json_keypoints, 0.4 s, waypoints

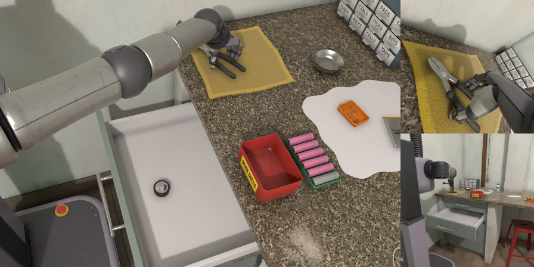R 641 169 817, 0 0 -100, 89 45 0, 60, tips 13 1 104, 18 74 105, 3 75 105, -11 75 102. Camera 269 -526 1524, 25 53 -81, 94 -34 7
{"arm": {"points": [640.4, 169.1, 936.8, 604.9, 150.7, 816.7, 676.5, 186.9, 816.8], "thumb": [12.9, 1.5, 104.3], "index": [17.5, 73.8, 105.5], "middle": [3.5, 74.9, 105.3], "ring": [-10.7, 74.7, 102.5]}}

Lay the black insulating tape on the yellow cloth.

{"arm": {"points": [623.8, 163.3, 977.0, 583.0, 144.3, 857.5, 661.7, 181.5, 856.5], "thumb": [12.9, -0.9, 104.4], "index": [17.5, 79.2, 105.5], "middle": [3.4, 78.9, 105.3], "ring": [-10.7, 79.9, 102.5]}}
